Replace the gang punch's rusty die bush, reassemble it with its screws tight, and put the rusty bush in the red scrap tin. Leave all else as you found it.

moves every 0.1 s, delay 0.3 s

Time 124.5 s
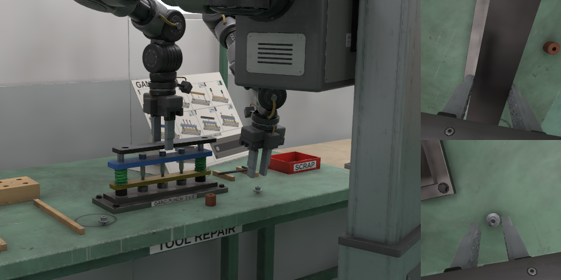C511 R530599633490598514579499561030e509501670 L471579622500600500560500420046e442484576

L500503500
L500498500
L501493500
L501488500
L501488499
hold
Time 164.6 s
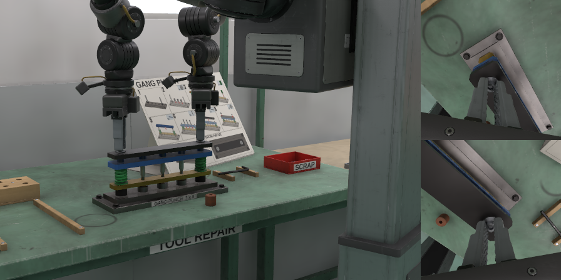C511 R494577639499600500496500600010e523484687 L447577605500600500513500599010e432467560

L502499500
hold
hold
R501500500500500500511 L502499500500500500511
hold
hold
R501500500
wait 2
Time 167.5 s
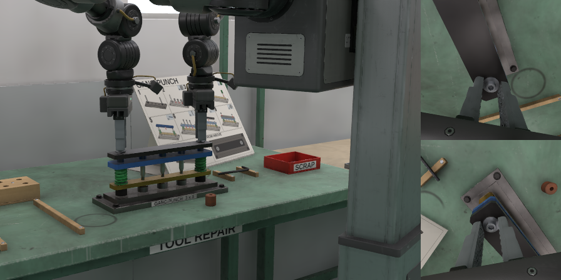C511 R494577639500600501542500409021e519472682 L448576605500600501526501403021e427482554

R499499500500435500500 L500499500500435500500e499498499
R500500500500434500500 L500501499500434499500
R500500500500448500479e498493496 L500500500500448500479e499501501
R500499500499472500500 L500499500500471500500
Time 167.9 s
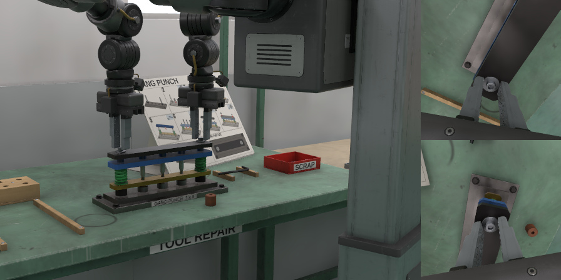C511 R494577639500600501597500475021e518470681 L448576605500600500591500459021e427482554

hold
R501500500500499500500
hold
hold
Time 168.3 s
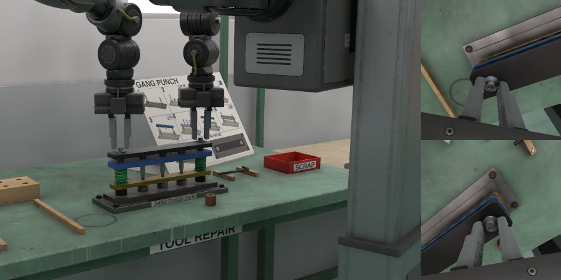C511 R494577639500600500598500522012e518468680 L448576605500600500600500505012e427483554

R501500500500514500500 L501500500500513500500
R501500500500537500500 L501500500500537500500
R501500500500557500500 L501501500500557500500
R501500500500564500500e502507503 L501501500500564500500e503487505
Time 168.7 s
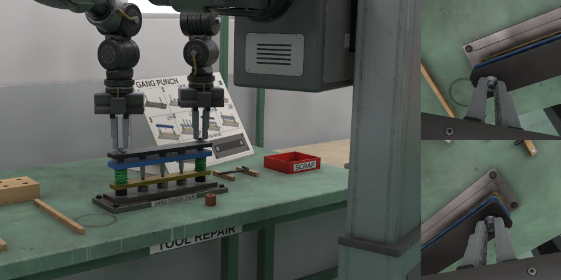C511 R494577639500600500599500517011e518468680 L448576605500600500600500500012e427483554

R501500500500565500500 L501501500500565500500
R500501500500565500500 L501501500500565500500
R500501500500566500500e502507504 L501501500500566500500e505487506
R500501500500566500500 L500501500500566500500
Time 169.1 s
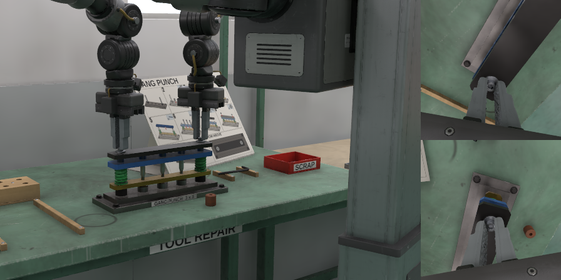C511 R494577639500600500580500441011e519471682 L448576605500600500569500428012e428478555

R501501500500565500500 L500501500500565500500
R501501500500565500500 L500501500500565500500e505487505
R501501500500565500500 L500501500500565500500
R501501500500564500500e501505502 L500501500500565500500
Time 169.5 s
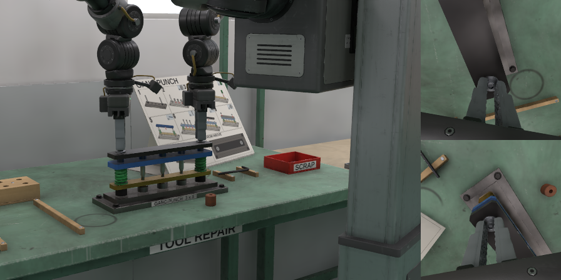C511 R494577639500600500504500400011e520474683 L448576605501600500487500401012e429473557

R501501500500565500500 L500501500501565500500
R501501500500566499500 L500501500501566500500e503495503
R501501500500565500500 L501501501500564500500e500501500
R501501500500565500500 L501501501500565500500e499502499
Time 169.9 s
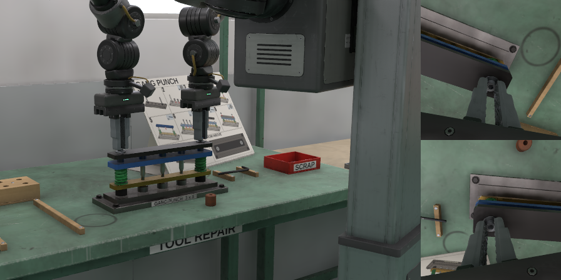C511 R494577639500600500425500434011e520476684 L448576605500600500415500448012e432468560

R501501500500565500500 L501501501500566500500e498502498
R501501500500565500500 L501501501500565500500
R501501500500565500500 L501501500500565500500e499501499
R501501500499565500500 L501500500500565500500e499502499
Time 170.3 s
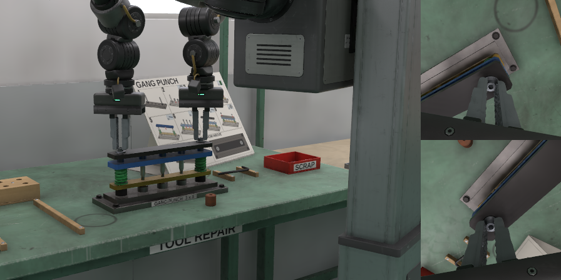C511 R494577639500600500401500517011e521479686 L448576605500600500406500533012e432468560

R500501500499565500500 L500500500500565499500
R500501500500566500500e501507501 L500500500500567500500
R500500500500553500515 L500500500500554500514
R500500500500530500500 L500500500500530500500
